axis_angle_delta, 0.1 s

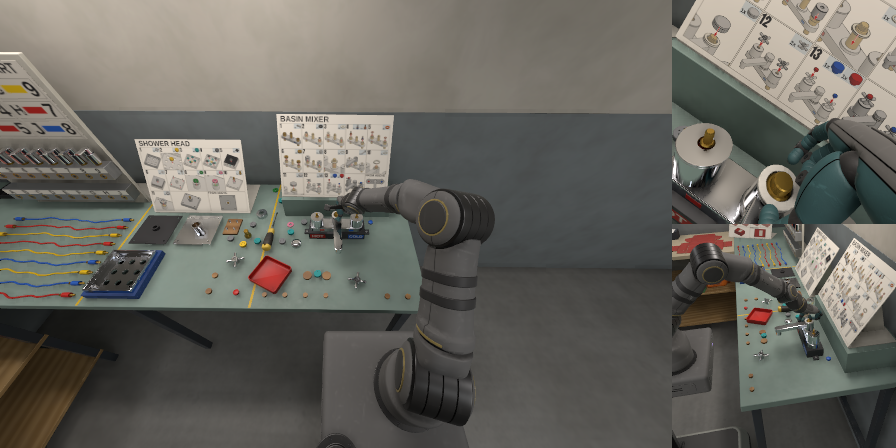R 583 157 905, 0 28 -96, 100 -1 0, 28, tips 13 11 91, 13 67 92, 5 36 60. Base. Head 0 50. Camera 17 159 1527, 64 0 -77, 0 -100 0

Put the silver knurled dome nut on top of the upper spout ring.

position: 0.0 0.0 0.5; gripper: 2.9; thumb: 0.0 0.0 0.0; index: 0.0 0.1 0.0; middle: 0.0 0.0 0.2
base: 0.0 0.0 0.0
